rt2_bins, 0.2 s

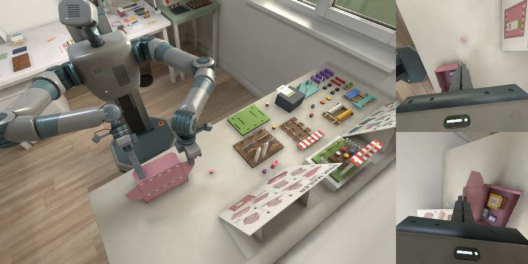R 722 -62 212, 73 0 -69, -69 -1 -73, 2. L 740 139 162, 1 0 -100, 100 0 1, 2. Base. Camera 1155 0 941, -55 25 -80, 48 88 -6

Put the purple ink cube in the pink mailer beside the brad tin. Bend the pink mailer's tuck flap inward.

0 127 128 127 128 112 128 254 128 128 128 128 128 128 255 128 128 128
